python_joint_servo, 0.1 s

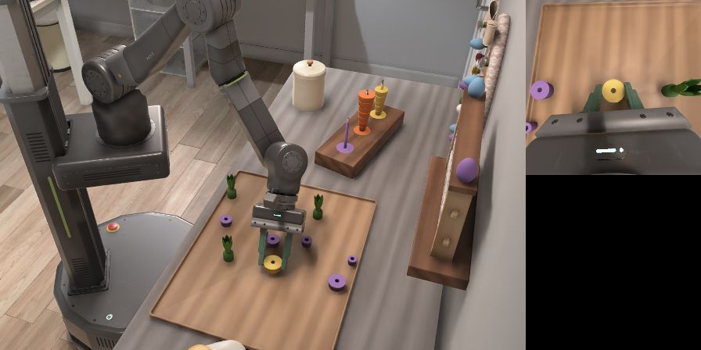R joints 44 58 87 -61 38 -59, 380 -524 30, -23 -52 -82, -91 41 0, 40. Torso joints 412. Base. Camera 229 -1293 934, 13 76 -64, 98 -18 -1
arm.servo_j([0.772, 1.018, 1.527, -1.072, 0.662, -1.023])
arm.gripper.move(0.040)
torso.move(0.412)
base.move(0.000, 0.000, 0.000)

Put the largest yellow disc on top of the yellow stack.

arm.servo_j([0.752, 0.959, 1.527, -0.999, 0.702, -1.095])
arm.gripper.move(0.030)
